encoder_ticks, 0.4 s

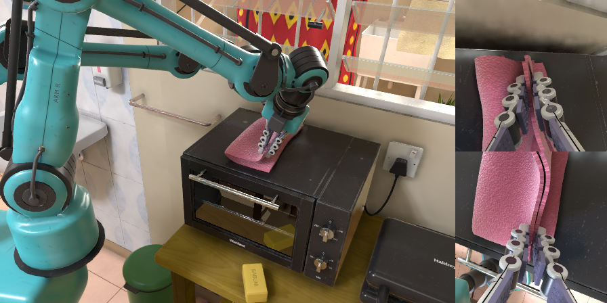R joints 68 18 121 25 95 -46, 309 -575 312, 35 24 -91, -29 -89 -35, 5. L joints -58 60 99 4 45 48, 506 -601 319, 33 -62 -71, -25 -79 56, 6. Torso joints 294. Camera -456 -592 784, 84 12 -54, 15 -99 1
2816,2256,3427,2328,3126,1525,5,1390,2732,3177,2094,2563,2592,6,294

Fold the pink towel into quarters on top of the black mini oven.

2819,2272,3448,2327,3127,1522,16,1388,2750,3181,2091,2570,2596,21,294
